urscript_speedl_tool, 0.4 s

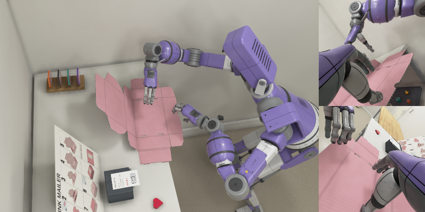R -34 1446 1307, -15 99 -5, 3 -4 -100, 96, tips 15 -12 123, 21 106 124, 4 106 126, -12 107 122. L 121 1497 1217, -46 79 41, 59 61 -52, 50, tips 15 -15 124, 21 -80 125, 4 -81 125, -12 -80 122. Base. Camera 1559, 1 76 65, 100 -1 0

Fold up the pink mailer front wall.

speedl(in_tool([-0.039, 0.040, 0.174, 0.01, -0.09, -0.22]), a=5) # right
rq_move(0) # right
set_thumb([0.000, 0.000, 0.000]) # right
set_index([0.000, 0.000, 0.000]) # right
set_middle([0.000, 0.000, 0.000]) # right
set_ring([0.000, 0.000, 0.000]) # right
speedl(in_tool([0.008, 0.041, 0.065, 0.00, -0.01, -0.01]), a=5) # left
rq_move(184) # left
set_thumb([-0.001, -0.024, -0.004]) # left
set_index([0.000, 0.018, -0.002]) # left
set_middle([0.000, 0.011, -0.002]) # left
set_ring([0.000, 0.007, 0.000]) # left
set_base([0.000, 0.000, 0.000])
